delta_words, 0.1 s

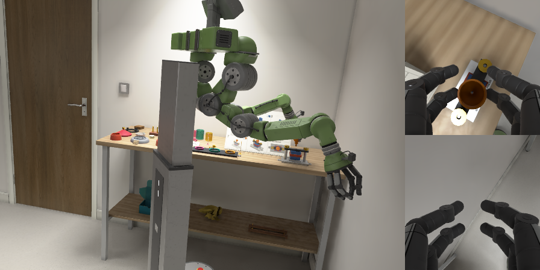R 539 395 998, 42 85 -32, -87 28 -40, 22, tips 18 -19 147, 18 19 147, -18 19 147, -18 -19 147. L 612 386 1823, 53 83 14, 26 0 -97, 38, tips 18 27 147, 18 -27 147, -18 -27 146, -18 27 147. Base. Camera 544, 2 22 97, 100 -8 0

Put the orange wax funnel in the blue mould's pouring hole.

R left 1 up 1 tipaway 0 open 1t500500500i500500500m500499500r500500500 L right 4 down 10 open 1t500500500i500500500m500504499r500497499 B500500500
